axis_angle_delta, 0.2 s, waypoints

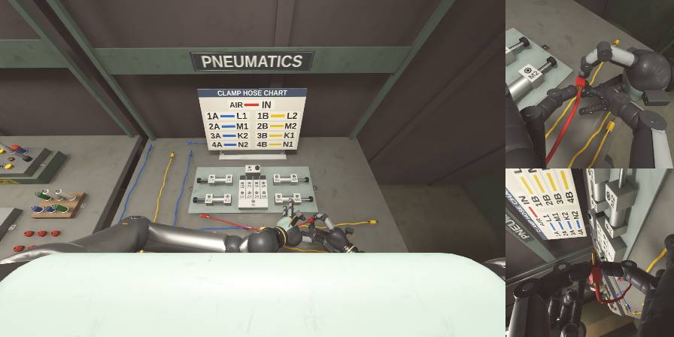R 323 -242 139, 80 55 -23, -31 5 -95, 9, tips 0 -8 128, 23 90 139, 0 19 130, -23 90 138. L 284 -201 186, 37 -76 -53, -84 -52 15, 31, tips 0 25 145, 23 -101 131, 0 -23 147, -23 -101 131. Base. Head 0 57. Camera 123 -3 819, 54 0 -84, 0 -100 0

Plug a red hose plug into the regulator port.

right position: 0.0 0.2 0.1; rotation: 0.50 -0.86 -0.12 0.7; gripper: 0.0; thumb: 0.0 1.0 -0.7; index: 0.0 -0.1 0.0; middle: 0.0 -1.6 -0.9; ring: 0.0 -0.1 0.0
left position: -0.1 0.1 0.0; rotation: 0.68 0.73 -0.01 0.1; thumb: 0.0 0.0 0.0; index: 0.0 -0.2 -0.2; middle: 0.0 0.0 0.0; ring: 0.0 -0.2 -0.2
base: 0.0 0.0 0.0
